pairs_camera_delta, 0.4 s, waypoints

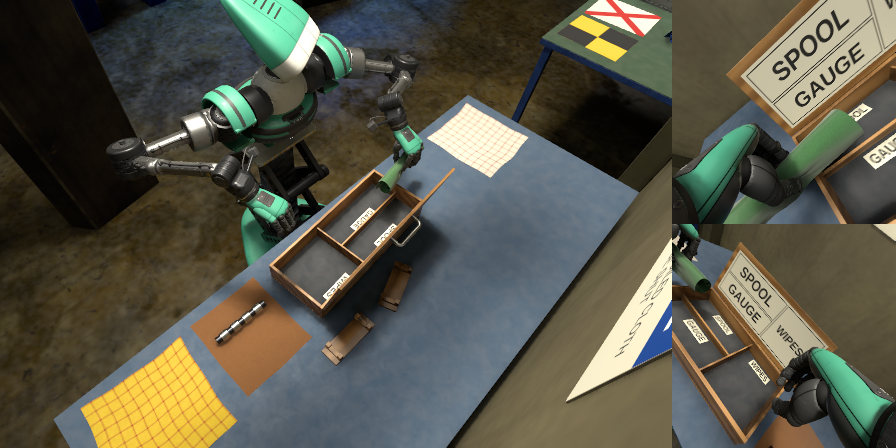R -151 -1 1193, 7 59 81, 94 24 -26, 17, tips 15 31 125, 21 63 125, 4 62 126, -13 63 121, -28 65 110. L 227 -198 1455, -2 57 82, -71 -59 39, 17, tips 19 -22 126, 22 -55 127, 2 -51 126, -12 -52 122, -28 -51 109. Base. Camera 2069, 2 -57 -82

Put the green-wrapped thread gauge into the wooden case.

R: position x=+0 y=+0 z=+0 grip=-1 thumb thumb_x=+0 thumb_y=+0 thumb_z=+0 index index_x=+0 index_y=+0 index_z=+0 middle middle_x=+0 middle_y=+0 middle_z=+0 ring ring_x=+0 ring_y=+0 ring_z=+0 little little_x=+0 little_y=+0 little_z=+0 | L: position x=+0 y=-1 z=-1 rotation rx=+0.0 ry=-0.1 rz=+0.0 grip=-15 thumb thumb_x=-1 thumb_y=-40 thumb_z=-14 index index_x=-2 index_y=+23 index_z=-9 middle middle_x=+2 middle_y=+9 middle_z=-5 ring ring_x=+0 ring_y=+3 ring_z=-1 little little_x=+1 little_y=+1 little_z=+0 | base forward=-22 left=-85 turn_left=+0.0
